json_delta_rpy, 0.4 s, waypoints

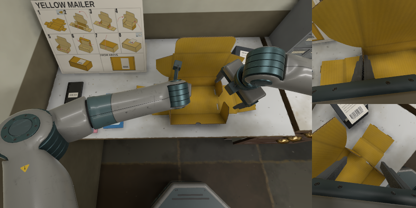R 644 -62 106, 23 -14 -96, -87 -48 -14, 112. L 712 159 37, 55 1 -84, 1 -100 0, 2. Base. Camera 383 211 636, 38 1 -92, -1 -100 -1

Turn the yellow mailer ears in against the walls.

{"right": {"position": {"x": -12.7, "y": -1.9, "z": 3.0}, "rotation": {"roll": 6.3, "pitch": 8.9, "yaw": -17.8}, "grip": 0.97}, "left": {"position": {"x": -3.2, "y": -0.1, "z": -1.3}, "rotation": {"roll": 0.0, "pitch": -5.0, "yaw": -0.5}, "grip": 0.00}, "base": {"forward": 0.2, "left": 0.0, "turn_left": 0.0}}
